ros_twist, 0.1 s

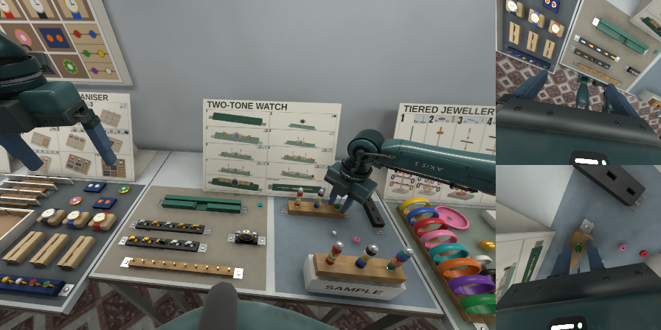R 439 -313 41, 0 0 -100, -86 -51 0, 29. L 403 259 289, 1 0 -100, 0 -100 0, 110. Base. Camera 114 -10 492, 76 -9 -64, -11 -99 0

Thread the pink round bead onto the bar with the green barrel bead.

right_twist: {linear: {x: -0.009, y: 0.010, z: 0.009}, angular: {x: 0.00, y: 0.00, z: 0.00}}
right_gripper: {position: 0.029}
left_twist: {linear: {x: 0.000, y: 0.000, z: 0.000}, angular: {x: 0.00, y: 0.00, z: 0.00}}
left_gripper: {position: 0.110}
cmd_vel: {linear: {x: 0.000, y: 0.000}, angular: {z: 0.00}}
